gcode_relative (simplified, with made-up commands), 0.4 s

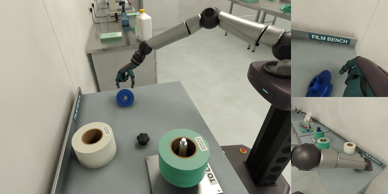R 755 -190 85, 7 44 -90, 99 -15 0, 43, tips 15 7 124, 15 86 125, 6 44 74, -10 40 66, -21 39 59. Base. Camera 637 676 637, 1 -80 -59, -100 4 -6

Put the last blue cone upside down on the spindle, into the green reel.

G91 G1 X3.9 Y26.9 Z8.7 A-16.7 B2.3 C-0.4 S42.6
